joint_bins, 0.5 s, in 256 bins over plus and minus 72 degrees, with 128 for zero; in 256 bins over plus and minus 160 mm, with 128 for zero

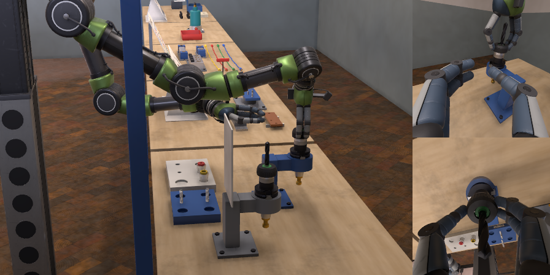R joints 9 51 54 40 -99 104, 748 -254 1030, -1 -1 -100, -24 -97 1, 43, tips 0 -30 145, 12 29 146, -12 31 146. L joints -18 10 88 80 -58 14, 650 -104 1030, 82 -57 -9, -58 -82 -2, 24, tips 0 21 145, 12 -20 146, -12 -20 147. Torso joints 667. Base. Camera 152 -1965 1640, 16 93 -33, 98 -18 -1

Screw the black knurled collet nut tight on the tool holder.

121 116 151 83 156 210 59 128 118 131 128 136 130 128 136 130 128 128 128 128 128 128 48 128 128 128 128 128 128 128 128 128 128 128 128 128
